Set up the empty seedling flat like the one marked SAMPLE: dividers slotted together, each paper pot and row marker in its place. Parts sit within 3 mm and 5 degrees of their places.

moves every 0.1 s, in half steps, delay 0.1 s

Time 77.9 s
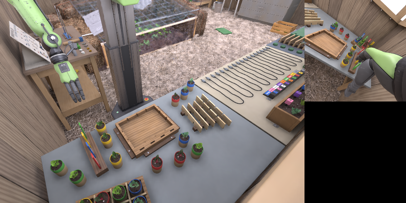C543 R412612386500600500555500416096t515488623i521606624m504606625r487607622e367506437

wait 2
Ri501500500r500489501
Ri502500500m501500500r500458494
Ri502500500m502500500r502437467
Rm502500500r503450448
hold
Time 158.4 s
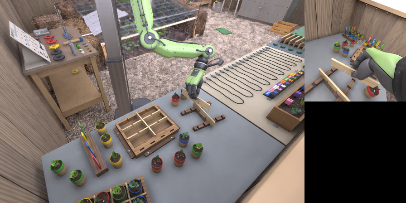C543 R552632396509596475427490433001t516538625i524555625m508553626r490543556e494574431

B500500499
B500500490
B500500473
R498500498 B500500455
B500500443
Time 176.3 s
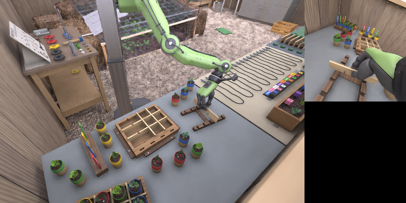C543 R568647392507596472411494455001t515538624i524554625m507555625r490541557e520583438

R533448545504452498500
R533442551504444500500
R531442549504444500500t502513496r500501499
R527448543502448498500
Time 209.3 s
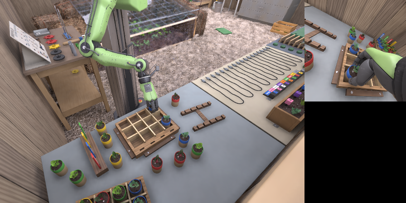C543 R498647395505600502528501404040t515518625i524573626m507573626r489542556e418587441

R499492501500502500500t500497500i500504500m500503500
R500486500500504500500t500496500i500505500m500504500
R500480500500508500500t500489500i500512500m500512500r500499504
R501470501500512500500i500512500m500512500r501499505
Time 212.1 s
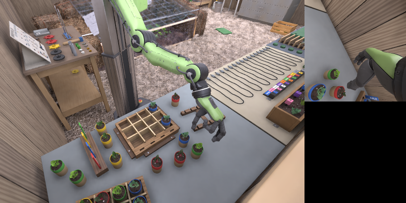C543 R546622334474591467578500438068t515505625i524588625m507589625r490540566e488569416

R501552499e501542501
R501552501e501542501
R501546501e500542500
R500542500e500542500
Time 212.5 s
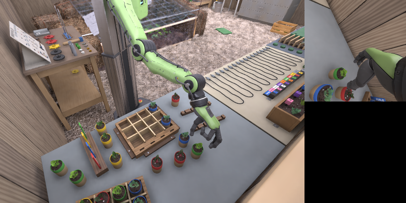C543 R546633334474591467578500438068t515505625i524588625m507589625r490540566e488578416

R500532500e497544500
R500516500e497532500
Re497512500
hold
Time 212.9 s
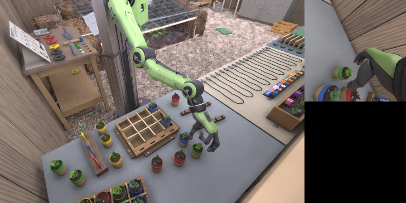C543 R546639334474591467578500438068t515505625i524588625m507589625r490540566e488587416

hold
hold
R499514501500498500500i500497500m500498500
R497526503t500503499i500494500m500495500
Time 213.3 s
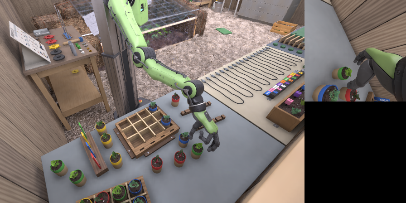C543 R546639334474591467578500438068t515505625i524588625m507589625r490540566e488587416

R499536501500496500500i500494500
R499542501500496500500t500504500m500495500
R500538500500496500500t500503500i500498500m500498500
R500528500500496500500t501510500i499495500m500495500r500500498
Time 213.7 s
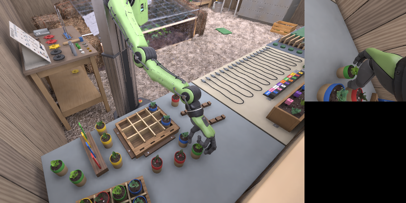C543 R545647334475591467580500440058t515509624i524582625m507583625r490540566e489587416

R501514501t500503500i500498500m500499500r500501500
Rt500500501i500501500r500500501
R500500500t500497500r500500501
Rt500498500
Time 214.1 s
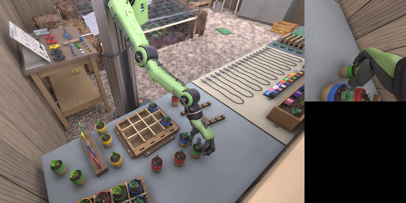C543 R546650334475591466581500441053t515513625i524581625m507581625r490540566e491586416

hold
Rt500504500i500496500m500496500
Rt500505500i500495500m500495500
Rt500505500i500495500m500495500
Rt500504500i500495500m500495500
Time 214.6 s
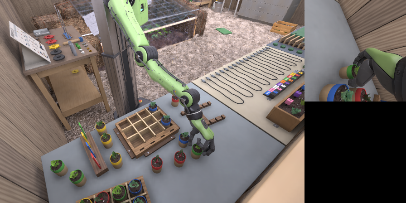C543 R546650334475591466581500441049t515515625i524578625m507578625r490540566e491586416

Rt500504500i500496500m500495500
Rt500504500i500496500m500495500
Rt500501500i500500501m499500500
Rt500506499i500499500m500499499r500500499
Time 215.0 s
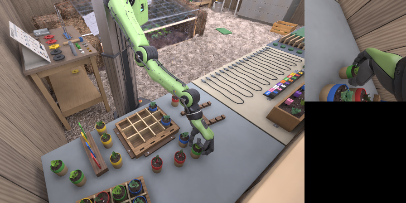C543 R546650334475591466581500441042t515517625i524574625m507574625r490540566e491586416

Rt500509498i500497499m500497499r500500497
R500494500t500508499
R500486500500502500500t500508499i499495499m500494499r500500497
R500478500r500500497
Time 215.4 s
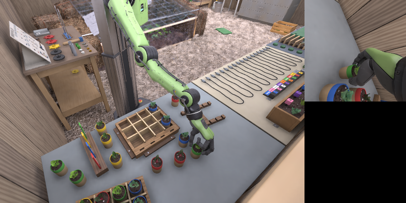C543 R546649334475591466581500441040t515519624i524574625m506575625r490540564e491586416

R501472501500502500500m500495499
R501458501500504500500r500500497
R499444501500506500500
R475436499500514500500r500501497
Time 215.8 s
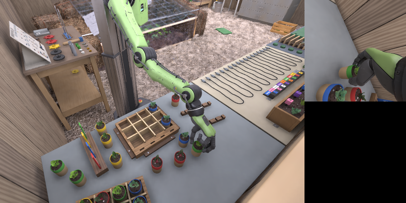C543 R546643334474591467579500439040t515518624i524574625m506574625r490540560e489587416

R446434498500522500500
R426436508500528500500
R414446525499532499500r500501499
R407470550500532500500
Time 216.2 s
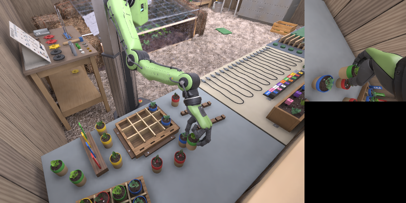C543 R536629335470591471569500428040t515518624i523574625m506574625r490541558e479591414

R405496571501532501500
R409514584501528501500
R417524584501524501500
R432528574501518501500
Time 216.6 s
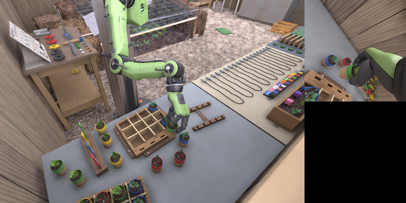C543 R516627349464591478551499414040t515518624i523574625m506574625r490542557e458598416

R449526557501512501500
R467522541501508501500
R480514526
R492508512500502500500
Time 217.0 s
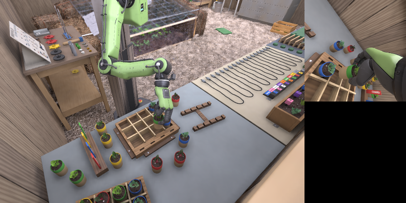C543 R504632362462591482542499409040t515518624i523574625m506574625r490542557e444601420

hold
hold
R501500501501500501500
hold
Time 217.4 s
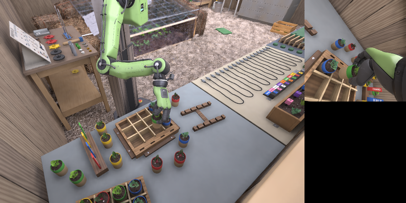C543 R503633363462591482542499409040t515518624i523574625m506574625r490542557e442601420

hold
hold
R499508499501496501500
R500520497500492503500
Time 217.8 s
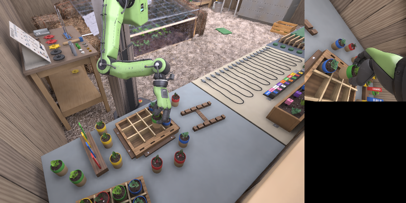C543 R503633363462591482542500409040t515518624i523574625m506574625r490542557e442601420

R499532499500488503500
R499540501500486500500
R500540503500486500500
R500536503500486500500
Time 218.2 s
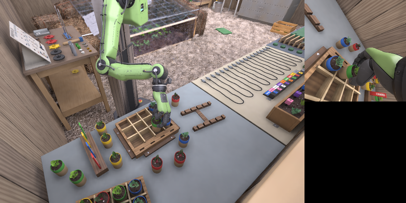C543 R503640363462590479550501413040t515518624i523574625m506574625r490542557e440602422

R501530501500488500500
R501524501500492500500
R500518503500494500500
R501512501499496499500
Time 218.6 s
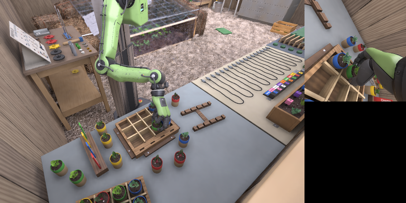C543 R503647363464590476557501418040t515518624i523574625m506574625r490542557e438604424

hold
hold
R499500501500500500500
hold
Rt501506499i500497500m500497499
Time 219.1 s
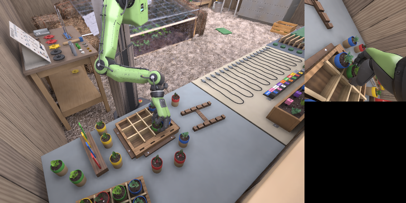C543 R503648363465590476558501418040t515518624i523574625m506574625r490542557e438604425

R500498500t500502500i500499500m500499500
Rt500499500i500501500m500501500
Rt500498500i500502500m500502500
R500496500t500497500i500504500m500504500
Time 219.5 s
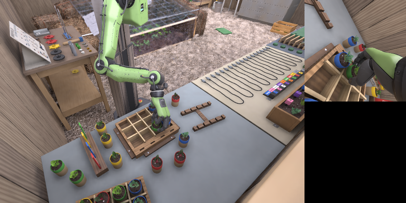C543 R502648363465590476558501418042t515517625i524574625m506574625r490542557e437604425

R500492500500502500500t500496500i500505500m500504500
R500486500500506500500t500489500i500512500m500512500r500499504
R503478500500508500500r500499505
R503468500500512500500m500508500r500499505
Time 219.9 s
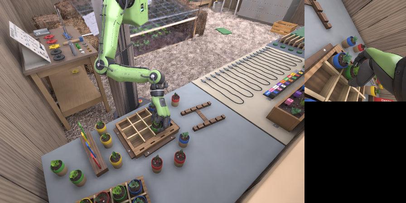C543 R502646363464590476556501417054t515512625i524581625m507580625r490542558e438604424

R501452499500516500500r500499505
R506442492500516503500r500499504
R524456461500506503500
R546478428500492503500
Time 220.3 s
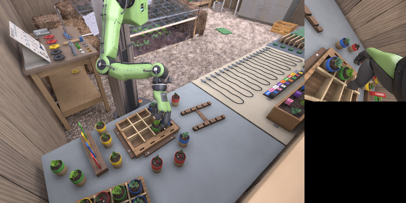C543 R503636363461590480547501412068t515505624i524588625m507588625r490540565e442602421

R562494405500486500500r500500501
R568500394499486496500
R565504397499486493500
R556510408497486494500
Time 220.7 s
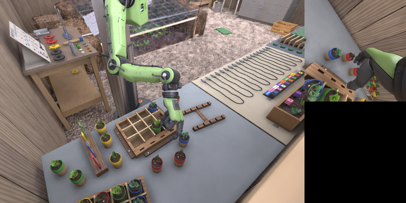C543 R515634343463590478553501415068t515505624i524588625m507588625r490540566e459598416

R541516427499486496500
R528522447499488499500
R516520467497490500500
R506514483499492501500
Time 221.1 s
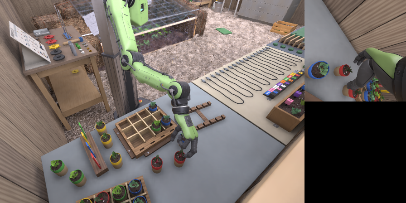C543 R525637327467591475561500421068t515505624i524588625m507588625r490540566e476589412

R502508493
hold
hold
hold
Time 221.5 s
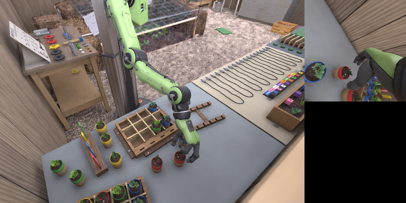C543 R526639325468591473564500423068t515505624i524588625m507588625r490540566e479587411

hold
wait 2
R500510503t500505500i500495500m500495500
R500524503500498500500
R500536503500496500500t500505500i500495500m500495500
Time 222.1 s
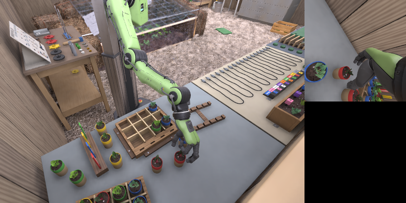C543 R526641325468591473564500423063t515507624i524585625m507586625r490540566e478587411

R501542501500494500500t500501500i500499500m500499500
R500538500500494500500t500507500i500496500m500496499r500500499
R500528500499496499500t500502500i500499500m500499500r500501500
R501514501499498499500t500505500i500497500m500497500r500500499
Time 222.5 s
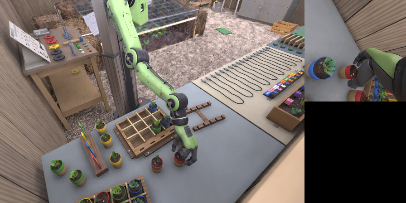C543 R526649325469591472567500426054t515512625i524581625m506582625r490540566e480587412

Rt500499500i500501500m500501500r500500501
hold
Rm500501500
Rt500504500i500495500m500496500
Ri500495500
Rt500505500i500495500m500495500
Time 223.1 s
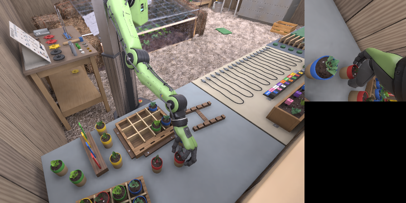C543 R526650325470591472567499426052t515513625i524580625m506581625r490540567e481588412

Rt500504500i500495500m500495500
Rt500504500i500495500m500495500
Rt500504500i500495500m500495500
Rt500502500i500499500m500499500r500500499
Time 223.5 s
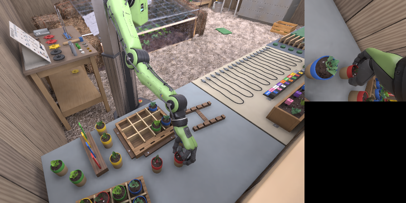C543 R526650325470591472567499426042t515518625i524574625m506575625r490540567e481588412

Rt500507498i500498499m500499499r500500497
Rt500509498m500498499
R500494500t500510498i499496499m500496499r500500497
R500486500501502501500t501508499i499495499m500495499r500500497
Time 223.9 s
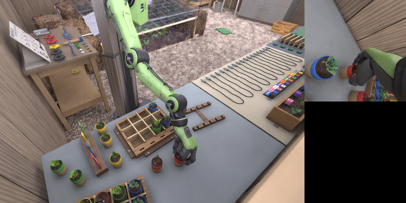C543 R526650325470591472567499426040t515519624i524574625m507575625r490540564e481588412

R500476500r500500497
R500468500500504500500r500500497
R499456501500506500500
R496448504500508500500i500495500r500501497
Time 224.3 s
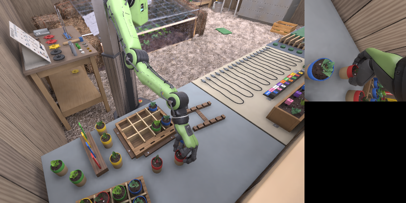C543 R526646325469591472566500425040t516519624i524574625m507574625r490540561e480588412

R475458517500514500500
R452472536500522500500
R427476554500530500500r500501499
R414472566500540500500
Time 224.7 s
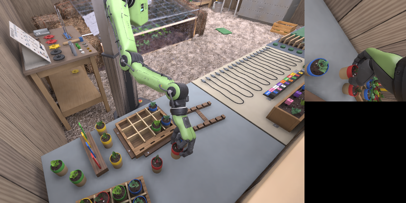C543 R521637329466591476558500418040t516519624i524573626m507574625r490541558e471592412

R408474574503546500500
R408480577501550501500
R421490567501546501500
R438500554501538501500
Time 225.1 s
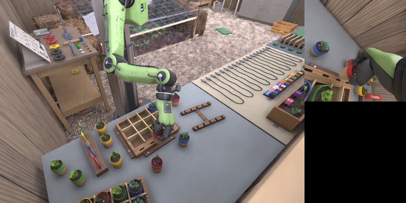C543 R501632345460591488528500404040t516519624i524573626m507574625r490542557e451596414

R456508538501528501500
R472512526501520501500
R487506512
R496502504500504500500
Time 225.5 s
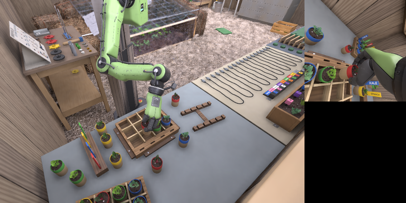C543 R491633354458591497507500400040t516519624i524573626m507574625r490542557e444597415

hold
hold
hold
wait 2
R503506500499496499500
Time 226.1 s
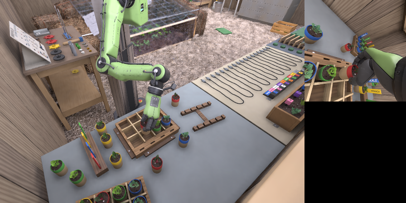C543 R491633355458591498505500400040t516519624i524573626m507574625r490542557e444597415

R506514500497492497500
R504528502499486499500
R500540503500482500500
R500542503500482500500
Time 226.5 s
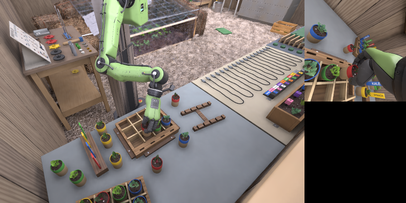C543 R491638355460591494513499401040t516519624i524573626m507574625r490542557e442598417

R500538503500482500500
R500530503500486500500
R501524501499488499500
R501518501499492499500
